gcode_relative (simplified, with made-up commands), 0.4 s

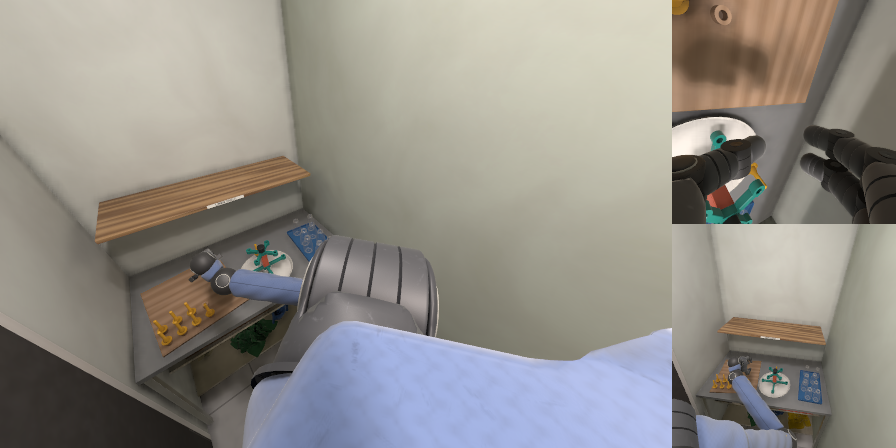R 742 -622 1007, 48 -52 -71, 72 -23 66, 35, tips 0 -30 176, 15 29 178, -15 28 178. Base. Head -77 38. Camera 74 -93 1759, 18 -76 -62, -97 -23 0

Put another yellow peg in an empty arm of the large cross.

G91 G1 X-17.2 Y97.2 Z-4.6 A17.1 B-18.6 C-14.0 S35.2
